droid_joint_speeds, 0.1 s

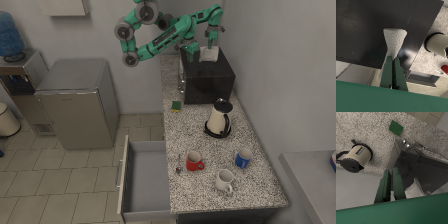R joints 4 -52 45 134 117 160 78, 253 -225 1320, 17 10 -98, -52 85 0, 9. L joints -34 -8 72 51 115 154 -31, 413 -38 1308, -1 0 -100, 0 -100 0, 4. Torso joints 644. Base. Camera 31 -1353 1953, 5 73 -69, 100 -6 1

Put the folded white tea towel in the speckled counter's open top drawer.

[0.00, 0.00, 0.00, 0.00, 0.00, 0.00, 0.00, 0.91, 0.00, 0.00, 0.00, 0.00, 0.00, 0.00, 0.00, 1.00, 0.000, -0.044, -0.057, 0.00]
